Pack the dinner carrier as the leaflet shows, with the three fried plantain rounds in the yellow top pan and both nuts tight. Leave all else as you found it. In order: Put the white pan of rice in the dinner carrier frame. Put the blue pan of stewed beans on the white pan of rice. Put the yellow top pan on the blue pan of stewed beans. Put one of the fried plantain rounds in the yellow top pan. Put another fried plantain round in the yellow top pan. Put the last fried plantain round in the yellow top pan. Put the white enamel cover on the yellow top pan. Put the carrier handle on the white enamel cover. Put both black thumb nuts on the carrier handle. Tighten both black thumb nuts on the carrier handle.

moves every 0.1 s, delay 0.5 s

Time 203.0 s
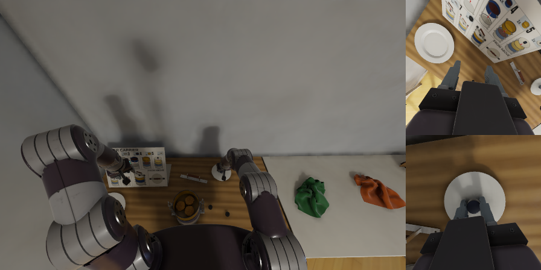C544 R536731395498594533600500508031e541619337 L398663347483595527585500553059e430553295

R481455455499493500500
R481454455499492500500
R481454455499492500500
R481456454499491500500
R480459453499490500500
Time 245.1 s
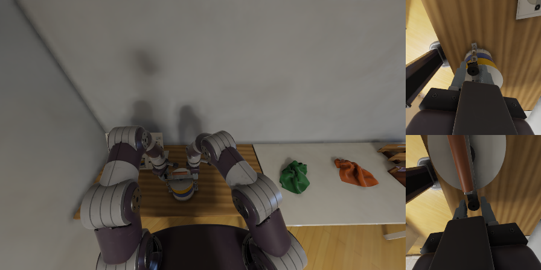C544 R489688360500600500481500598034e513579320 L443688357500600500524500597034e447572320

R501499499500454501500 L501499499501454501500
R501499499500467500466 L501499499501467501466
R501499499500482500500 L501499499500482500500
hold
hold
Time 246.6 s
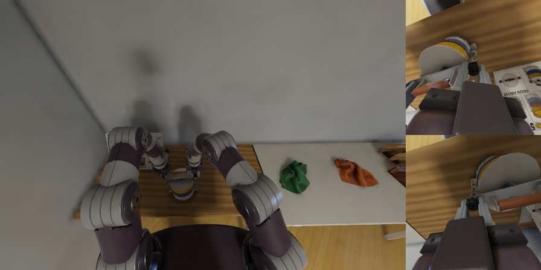C544 R489688360500600500401500512026e513579320 L443688357500600500415500552026e447572320

R501499499500559499500 L501499498499559499500
R501499498500559499500 L501499499500559499500
R501499498500559499500 L501499499500559499500
R501499499500559499500 L501499499500559499500
R501499499500558499500 L501499499500558499500
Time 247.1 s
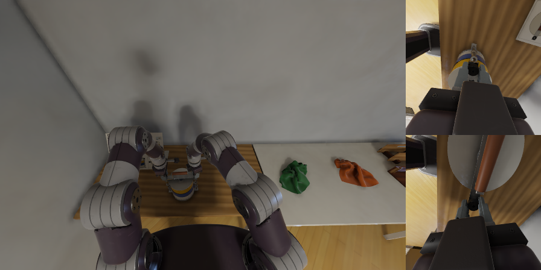C544 R489688360499600500464500593026e513579320 L443688357500600500506500600026e447572320

R501499498500558499500 L501499499500559499500
R501499498500559499500 L501499499500559499500
R501499499500559499500 L501499499500558499500
R501499498500559498500 L501499499500559499500
R501499498500558498500 L501499499500559498500
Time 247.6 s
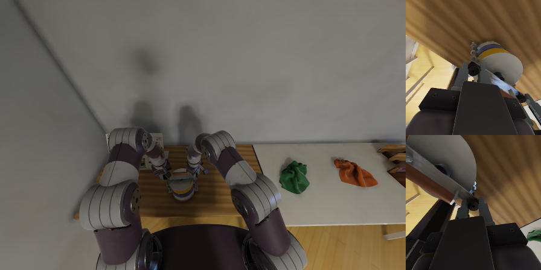C544 R489689360500600500567500574026e512579320 L443689356500600500592500540026e447573319

R501499498500558498500 L501499499500558498500
R501499498500559499500 L501499499500558499500
R501499498500559499500 L501499499499559499500
R501499498500558499500 L501499499499559499500
R501499498500558499500 L501499499500559499500
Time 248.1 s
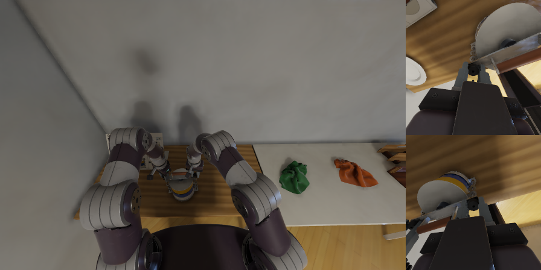C544 R489689360499600500597501475026e512579320 L443689357499600500577501437026e447573319

R501499499499559499500 L501499499500558499500
R501499499499557499500 L501499499500556499500
R501499499500546499500 L501499498500547499500
R501499499500533499500 L501499499500534499500
R501499499500518499500 L501499499500518499500
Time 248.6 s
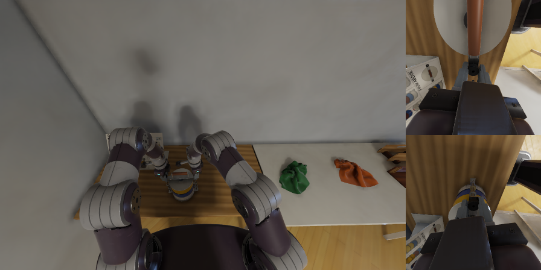C544 R489689360499600501522501403026e513579320 L443689357500600500479500402026e447573319

hold
R501499499500501500500
L501499499500500500500
hold
hold
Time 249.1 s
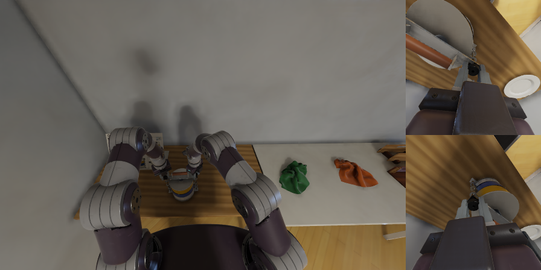C544 R489689360500600500437500422026e512579320 L443689357500600500410500456026e447573319

R501499499500500500510 L501499499500500500510
R501499499500500500508 L501499499500500500508
hold
hold
R501499499500498500500 L500499498500498500500
R501499498500488500500 L501499498500488500500
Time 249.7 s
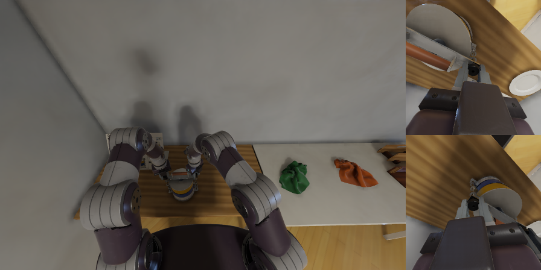C544 R489689360500600500433500426026e512579320 L443689357500600500408500461026e447573320

R501499499500475500500 L501499499500475500500
R501499499500459501500 L501499499500459500500
R500499499500448501500 L501499499500447501500
R501499499500443501500 L501499499500443501500
R501499499500441501500 L501499499500441501500
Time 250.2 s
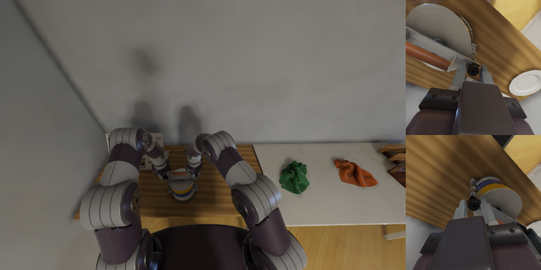C544 R489689360500600500433500425034e512579320 L443689356500600500408500460034e447573320

R501499499500441501500 L501499499500441501500
R501500499499442501500 L501499499500442501500
R501500499499442501500 L501499499500442501500
R501499499500441501500 L501499499500441500500
R501499499500441501500 L501499498500441500500
